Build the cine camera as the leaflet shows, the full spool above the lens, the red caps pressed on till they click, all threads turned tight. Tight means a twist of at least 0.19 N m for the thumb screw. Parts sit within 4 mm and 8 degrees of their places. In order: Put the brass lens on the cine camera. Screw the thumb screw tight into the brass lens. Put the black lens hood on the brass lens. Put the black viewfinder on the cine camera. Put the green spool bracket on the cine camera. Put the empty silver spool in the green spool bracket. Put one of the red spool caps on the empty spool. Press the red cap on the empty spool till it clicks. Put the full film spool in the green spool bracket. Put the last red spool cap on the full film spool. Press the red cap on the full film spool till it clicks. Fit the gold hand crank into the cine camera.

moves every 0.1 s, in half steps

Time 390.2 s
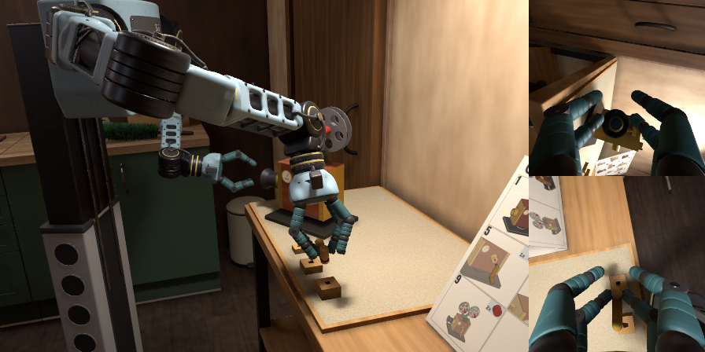C516 R522580424515592463401514495032t519476631i519524631m481513631r481487631e463502394 L488583545598520507518403518037t519527631i519473631m481474631r481527631e423541611

R470516567549524488500
R468518568549524488500
R468518568548524486500
R468518568548526486500
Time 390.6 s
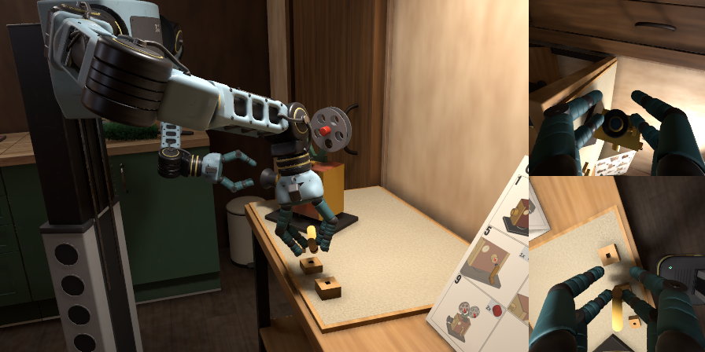C516 R518583435518597486403520513032t519476631i519524631m481513631r481487631e457504391 L487583545598520507518403518037t519527631i519473631m481474631r481527631e423541611

R468518568550524485500
R468518568550524485500
R468518568550524485500
R468518568548524486500
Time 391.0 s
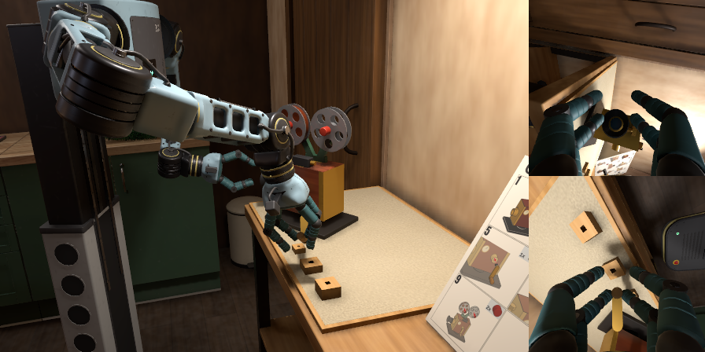C516 R513586446525596509408521532032t519476631i519524631m481513631r481487631e451506388 L487583545598520507518403518037t519527631i519473631m481474631r481527631e423541611

R469518570548524486500
R469520570548524486500
R469520570550524485500
R468522568550524485500
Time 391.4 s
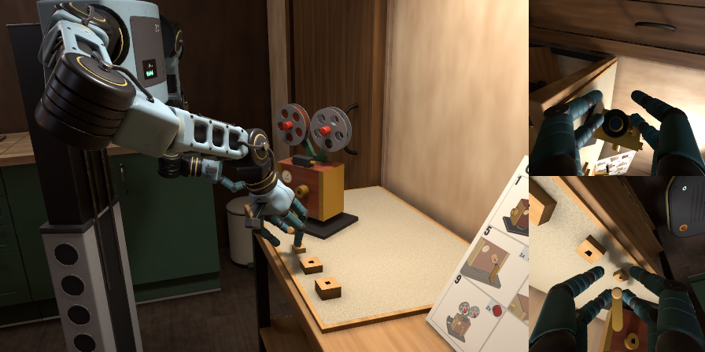C516 R509589457535589529415517549032t519476631i519524631m481513631r481487631e446509387 L487583545598520507518403518037t519527631i519473631m481474631r481527631e423541611

R466520569550524485500
R466520569548524486500
R471520569547522487500
R477518568543520488500
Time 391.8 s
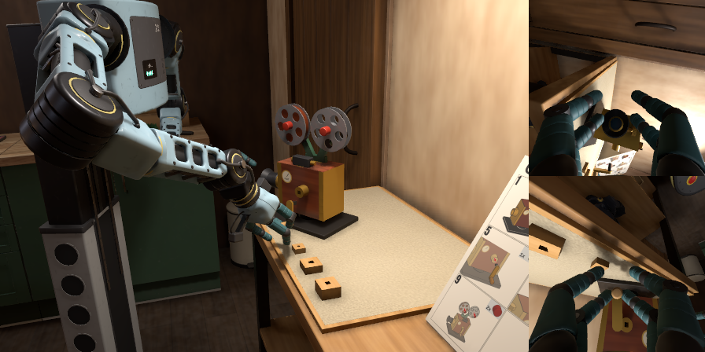C516 R504592468547576546423508564032t519476631i519524631m481513631r481487631e440515387 L488583545598520507518403518037t519527631i519473631m481474631r481527631e423541611

R488514564535516490500
R500510556525512492500
R510506544
R513504531507504497500
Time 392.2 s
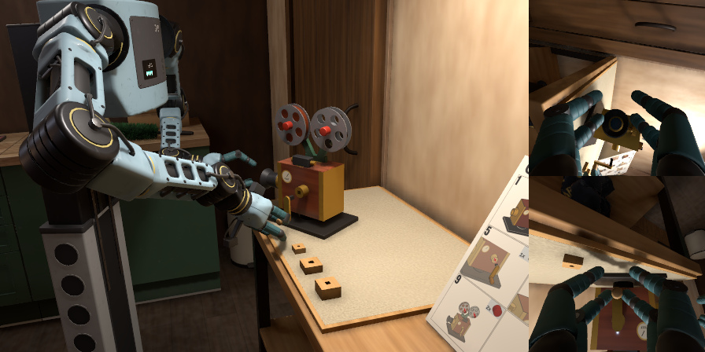C516 R504594477553566553428501570032t519476631i519524631m481513631r481487631e438524391 L487583545598520507518403518037t519527631i519473631m481474631r481527631e423541611

hold
hold
hold
hold
hold
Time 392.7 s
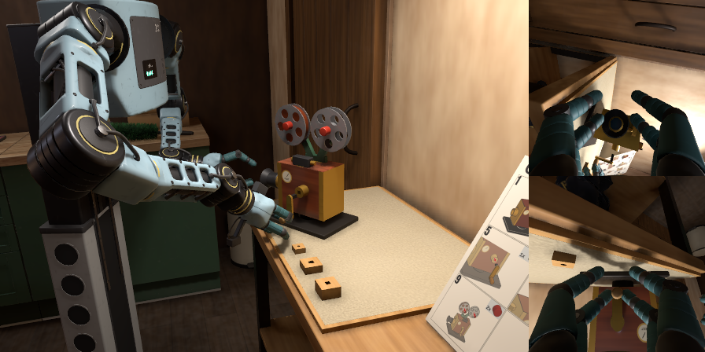C516 R505594480554564554429500571032t519476631i519524631m481513631r481487631e438526392 L487583545598520507518403518037t519527631i519473631m481474631r481527631e423541611

hold
hold
R500498500
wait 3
R499498503
R502498504
R505496507501498502500
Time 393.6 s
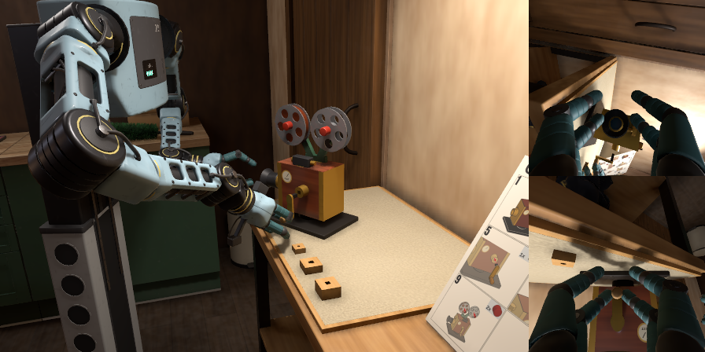C516 R506594480554564554429500571032t519476631i519524631m481513631r481487631e439526392 L487583545598520507518403518037t519527631i519473631m481474631r481527631e423541611

R507494510
R507494510
R506494508501500502500
hold
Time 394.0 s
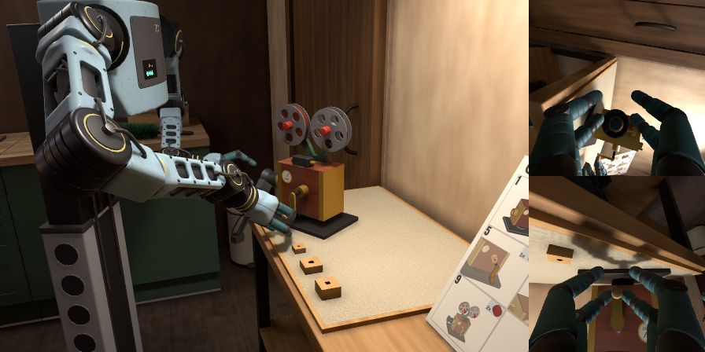C516 R507593482553565555429499570032t519476631i519524631m481513631r481487631e440526393 L488583546598520507518403518037t519527631i519473631m481474631r481527631e423541611

hold
hold
R498498501
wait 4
R498498501500498500500
hold
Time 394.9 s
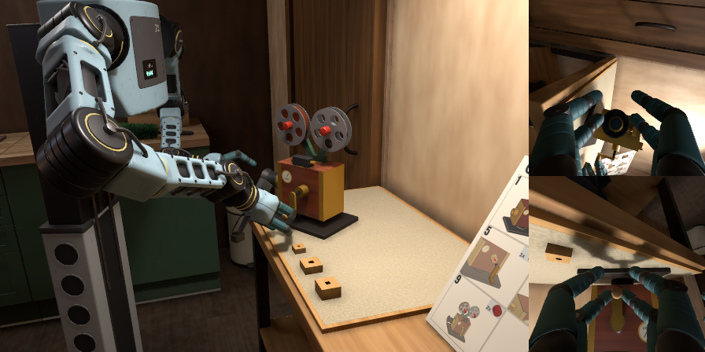C516 R507593482553565555429499570032t519476631i519524631m481513631r481487631e441526393 L487583545598520507518403518037t519527631i519473631m481474631r481527631e423541611

hold
R499498503
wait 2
R501498502
hold
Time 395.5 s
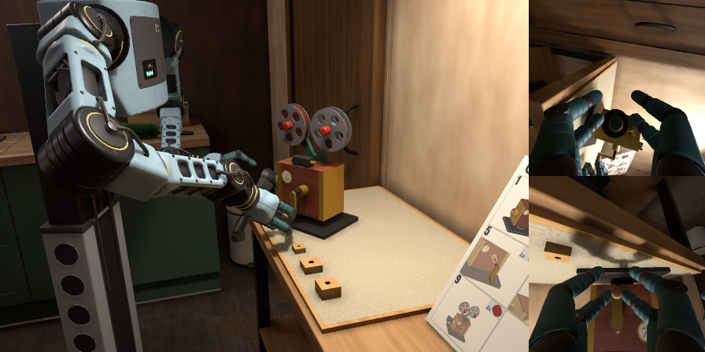C516 R507593482552565555428499570032t519476631i519524631m481513631r481487631e441526393 L488583546598520507518403518037t519527631i519473631m481474631r481527631e423541611

R502500504
R502500504
hold
R502498504
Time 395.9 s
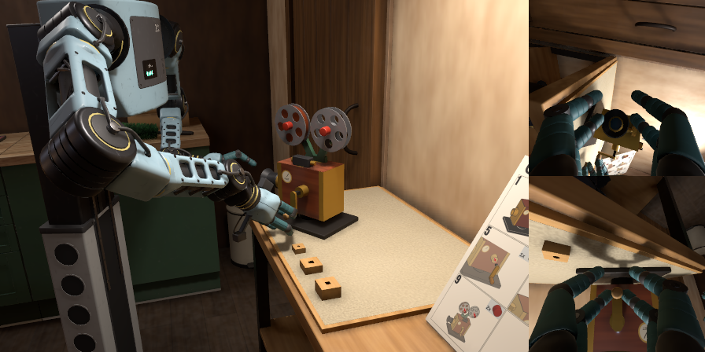C516 R508593483552565555428499570032t519476631i519524631m481513631r481487631e442526393 L488583545598520507518403518037t519527631i519473631m481474631r481527631e423541611

R502498504
R502498506
R498498501
hold
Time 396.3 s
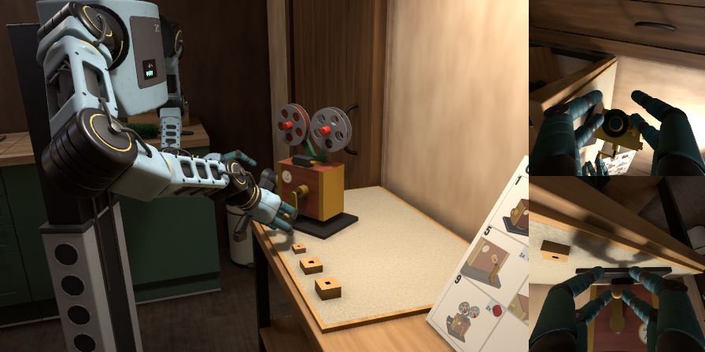C516 R508593483552565555428499570032t519476631i519524631m481513631r481487631e442526394 L487583545598520507518403518037t519527631i519473631m481474631r481527631e423541611

hold
hold
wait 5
R500498500
hold
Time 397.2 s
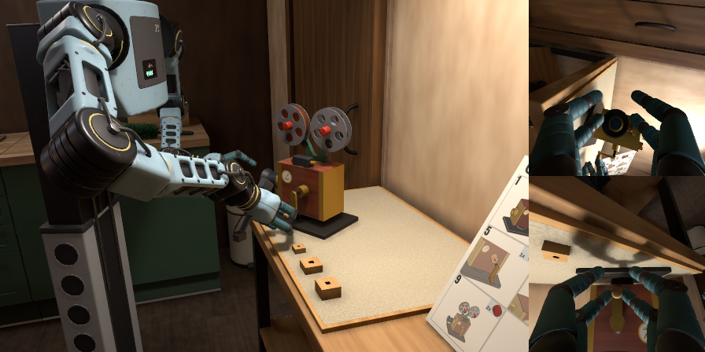C516 R508593483552565555428499570032t519476631i519524631m481513631r481487631e442526393 L487583545598520507518403518037t519527631i519473631m481474631r481527631e423541611

hold
R498498501
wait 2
R501498502
R502498504
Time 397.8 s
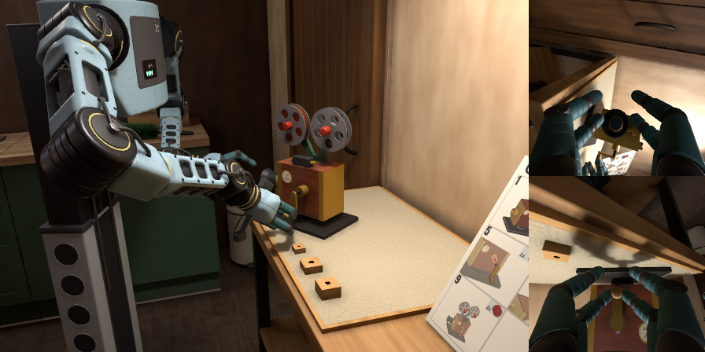C516 R508593483552565555428499570032t519476631i519524631m481513631r481487631e442526393 L487583545598520507518403518037t519527631i519473631m481474631r481527631e423541611

hold
R502498506
hold
R502498506
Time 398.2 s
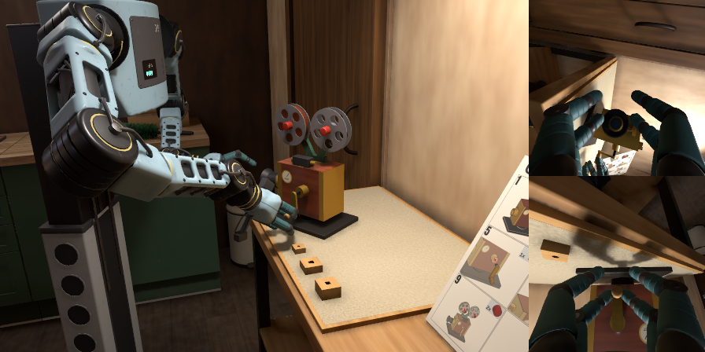C516 R508593483552565555428499570032t519476631i519524631m481512631r481488630e442526394 L487583545598520507518403518037t519527631i519473631m481474631r481527631e423541611

R505498507
R505500507
R506498508
R505498507
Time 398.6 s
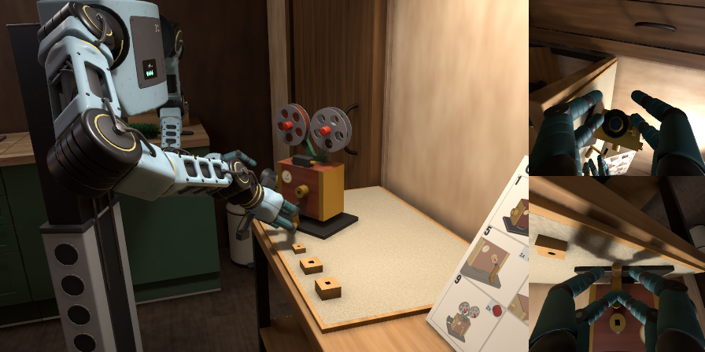C516 R510593484552565555428499570032t519476631i519524631m481507629r481494628e443527394 L487583546598520507518403518037t519527631i519473631m481474631r481527631e423541611

hold
hold
hold
Rm500510503r500489503
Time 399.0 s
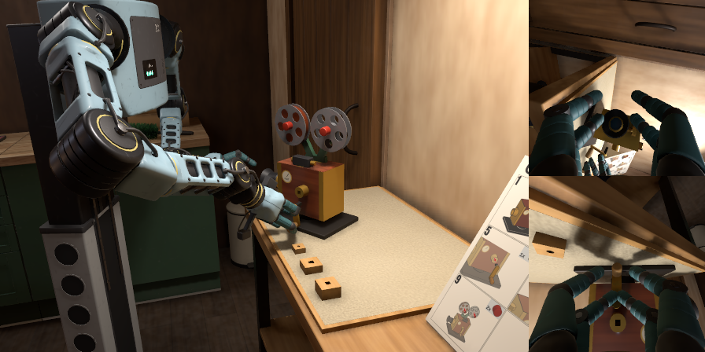C516 R510593485552565555428499570032t519476631i519524631m481507629r481494628e444527395 L488583546598520507518403518037t519527631i519473631m481474631r481527631e423541611

hold
hold
Rm500505501
hold
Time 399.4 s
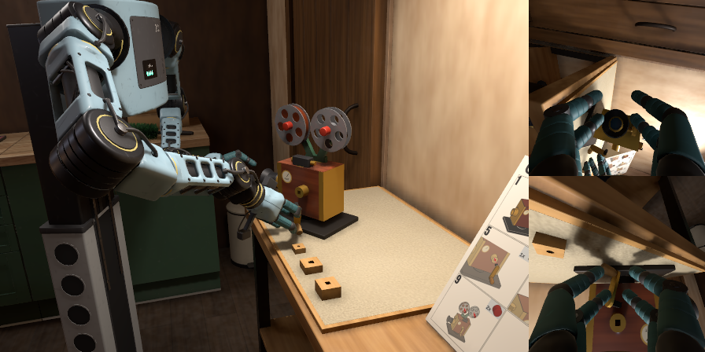C516 R510593484552565555428499570032t519476631i519524631m481516631r481484631e444527395 L488583546598520507518403518037t519527631i519473631m481474631r481527631e423541611

hold
hold
hold
hold
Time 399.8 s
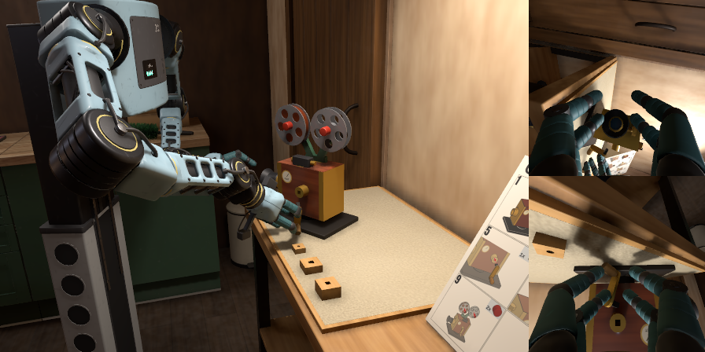C516 R510593484552565555428499570032t519476631i519524631m481516631r481483631e444527395 L488583546598520507518403518037t519527631i519473631m481474631r481527631e423541611

hold
hold
hold
hold
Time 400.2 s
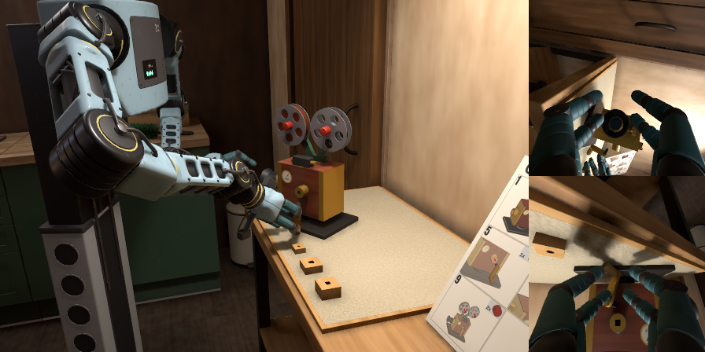C516 R510593484552565555428499570032t519476631i519524631m481516631r481483631e444527395 L488583546598520507518403518037t519527631i519473631m481474631r481527631e423541611

hold
hold
hold
hold
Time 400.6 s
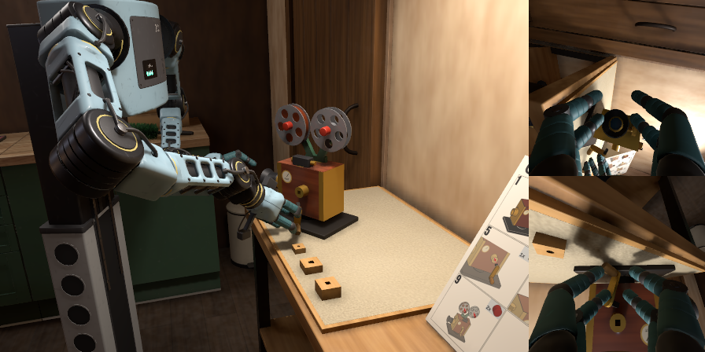C516 R510593484552565555428499570032t519476631i519524631m481516631r481483631e444527395 L488583546598520507518403518037t519527631i519473631m481474631r481527631e423541611

hold
hold
R496498500
R494498500
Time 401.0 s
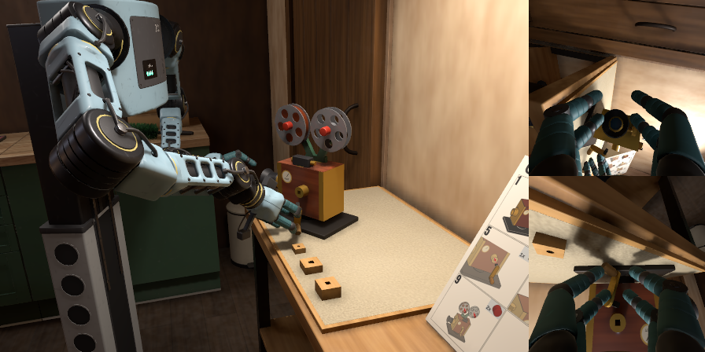C516 R510593484552565555428499570032t519476631i519524631m481516631r481483631e444527395 L488583546598520507518403518037t519527631i519473631m481474631r481527631e423541611

hold
R492500501
R492500501
R492500501
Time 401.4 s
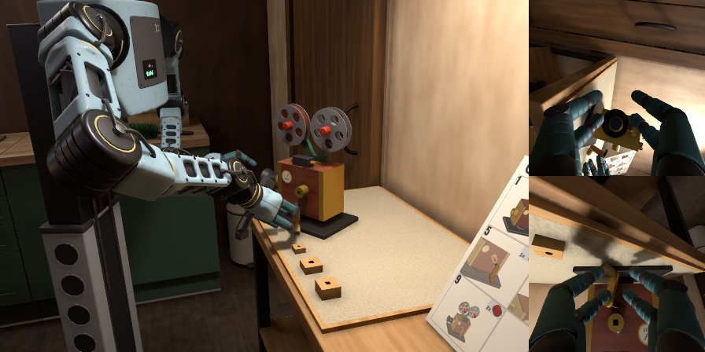C516 R509593485552565555428499570032t519476631i519524631m481516631r481483631e443527395 L488583546598520507518403518037t519527631i519473631m481474631r481527631e423541611

R493498503
R491498504
R491498504
R491500504
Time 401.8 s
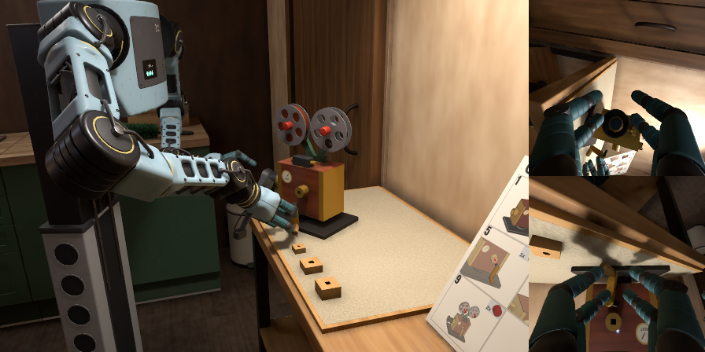C516 R508593485552565555428499570032t519476631i519524631m481516631r481483631e443527394 L488583546598520507518403518037t519527631i519473631m481474631r481527631e423541611

R491500504
R491500504
R491498504
R493498503
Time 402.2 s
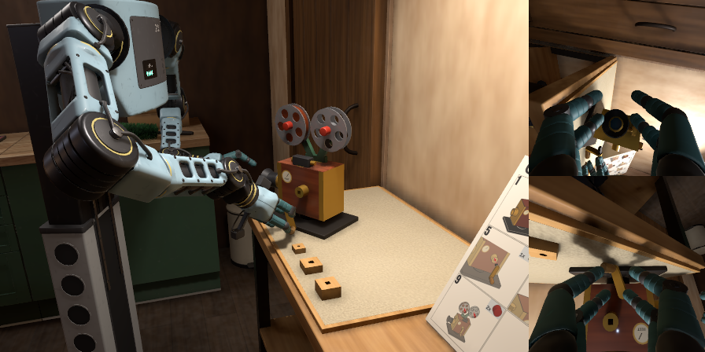C516 R507593486552565555428499570032t519476631i519524631m481516631r481483631e442528395 L487583546598520507518403518037t519527631i519473631m481474631r481527631e423541611

R493498503
R495500504
hold
R497500503
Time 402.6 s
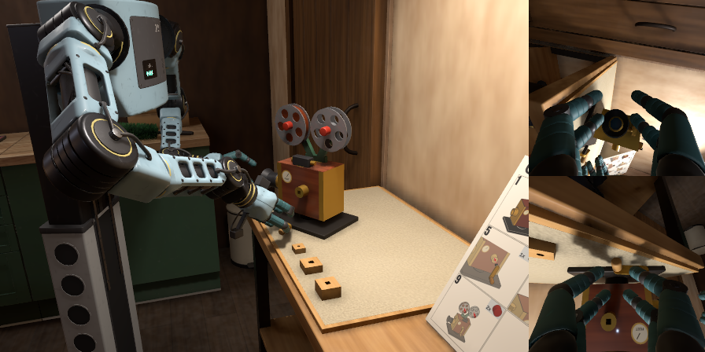C516 R506593486552565555428499570032t519476631i519524631m481516631r481483631e442528395 L487583546598520507518403518037t519527631i519473631m481474631r481527631e423541611

hold
hold
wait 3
Ri500491500
hold
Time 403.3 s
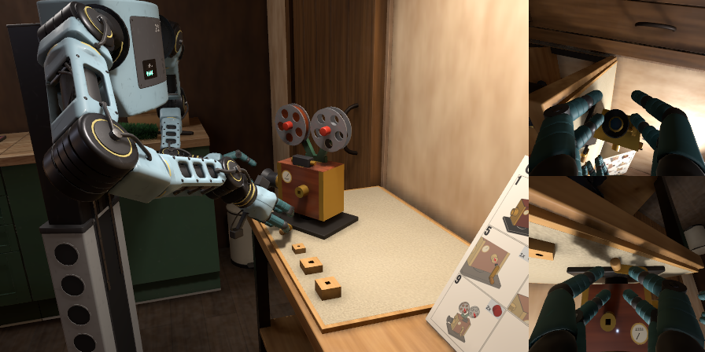C516 R506593486552565555428499570029t519476631i519521631m481516631r481483631e442528395 L487583546598520507518403518037t519527631i519473631m481474631r481527631e423541611

Ri500491500
hold
hold
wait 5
R498500501501498497500
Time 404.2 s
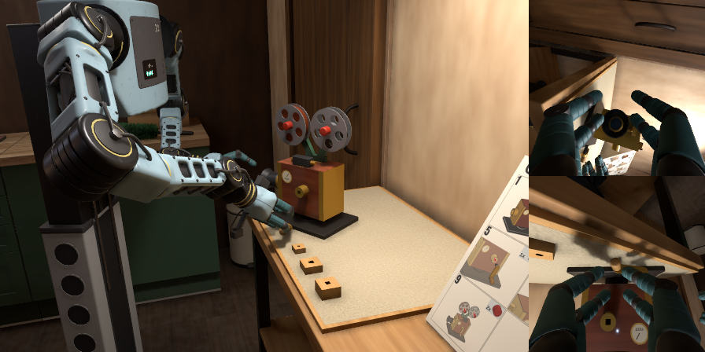C516 R506593486552565555428499570022t519476631i519514631m481516631r481483631e442528395 L487583546598520507518403518037t519527631i519473631m481474631r481527631e423541611

R500502504
R500504506502496495500
R502504510501496493500
R503504512503494492500
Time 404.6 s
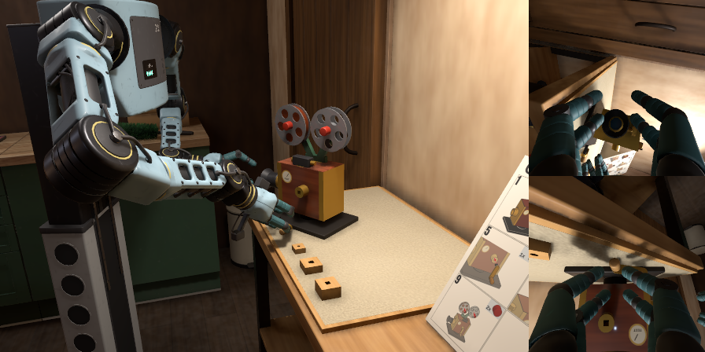C516 R506594487553563557427500568022t519476631i519514631m481516631r481483631e442529395 L487583546598520507518403518037t519527631i519473631m481474631r481527631e423541611

R505506511503494492500
R505506511503494492500
R504506509503496492500
R503508507
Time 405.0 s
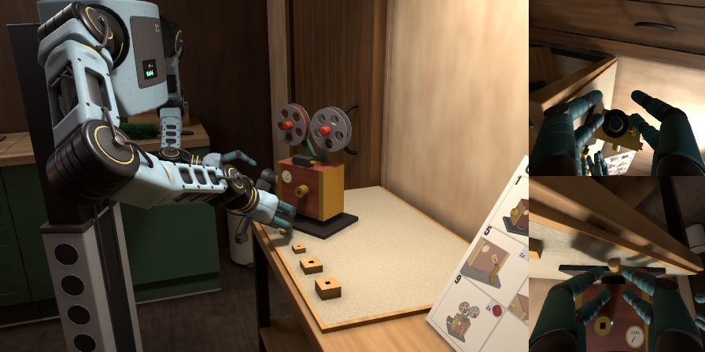C516 R507595489554560559425502566022t519476631i519514631m481516631r481483631e442530396 L488583546598520507518403518037t519527631i519473631m481474631r481527631e423541611

R500508506
R500508506
R502508504
R501508502
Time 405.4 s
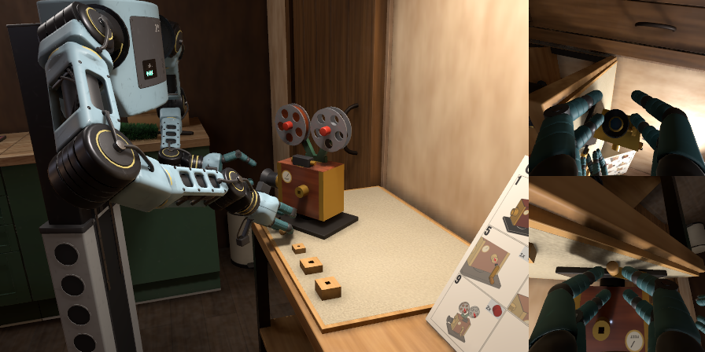C516 R508596490554559560425502566022t519476631i519514631m481516631r481483631e441532398 L487583546598520507518403518037t519527631i519473631m481474631r481527631e423541611

hold
R498502501
hold
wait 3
Rt500516500i500485494
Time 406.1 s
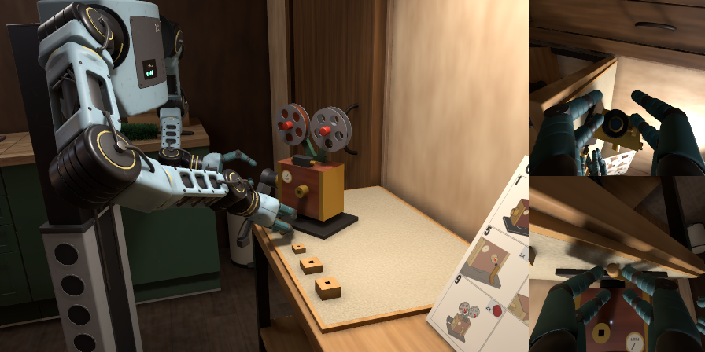C516 R508597490554559560425502566022t519476631i519514631m481516631r481483631e441532398 L487583546598520507518403518037t519527631i519473631m481474631r481527631e423541611

hold
Rt500515499i500485493
Rt500519496i500485493
Rt500520494
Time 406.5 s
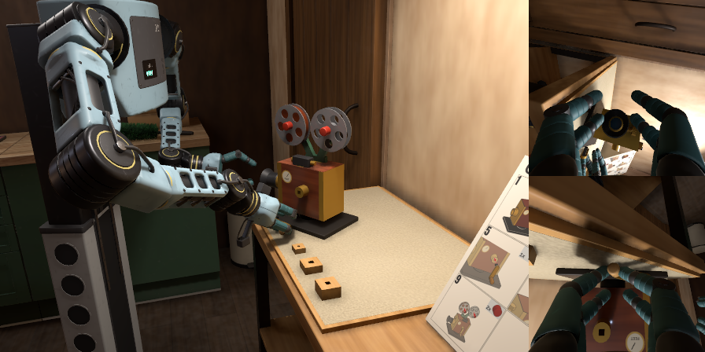C516 R508596490554559560425503566010t519485634i519510630m481516631r481483631e441532398 L487583545598520507518403518037t519527631i519473631m481474631r481527631e423541611

hold
Ri500483492
Rt500517494i500482491
hold
hold
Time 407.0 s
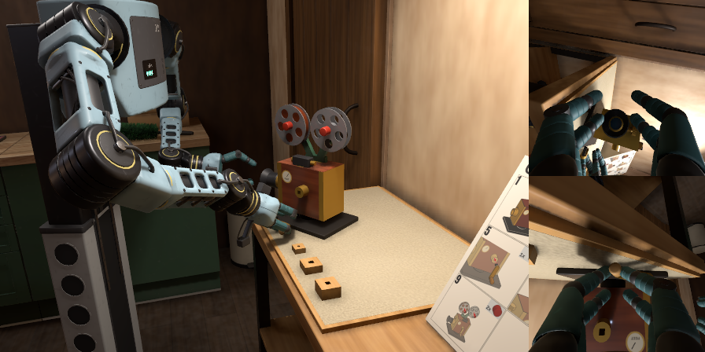C516 R508596490554559560425503566009t518486634i519511630m481516631r481483631e441532398 L487583545598520507518403518037t519527631i519473631m481474631r481527631e423541611

R496498502
R496494502
R496488500
R494480496
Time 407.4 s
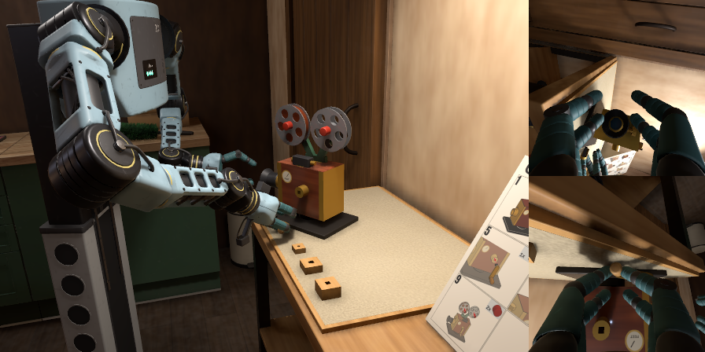C516 R508595490554559560425502566009t518487634i519512630m481516631r481483631e441532398 L488583546598520507518403518037t519527631i519473631m481474631r481527631e423542611

R493476494503500501500
R492474492503500503500
R497472493511500511500
R501474491517502519500
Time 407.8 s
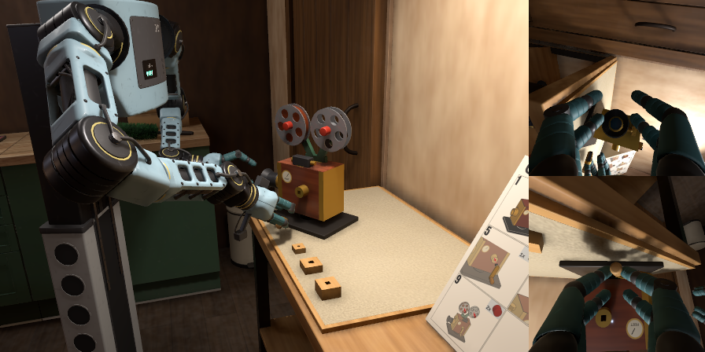C516 R507592489552559561425498566009t518487634i519512630m481516631r481483631e441529395 L487583546598520507518403518037t519527631i519473631m481474631r481527631e423541611

R505476491523502529500
R506478489528504536500
R511480489532504539500
R511480489535506542500
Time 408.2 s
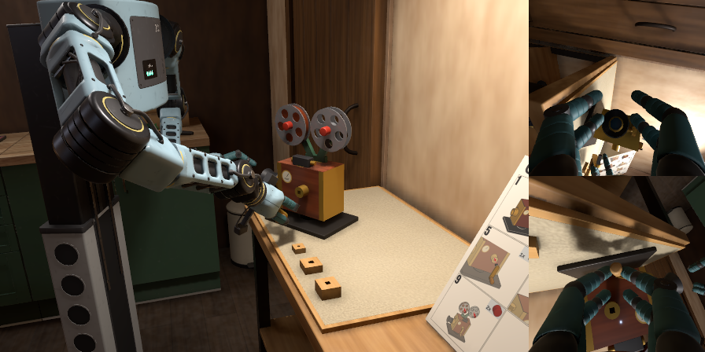C516 R508588487542558570429474565009t518487634i519512630m481516631r481483631e447521393 L488583545598520507518403518037t519527631i519473631m481474631r481527631e423541611

R512482488535506542500
R512484488535506542500
R515490483532506541500
R514494481532506541500e578422536
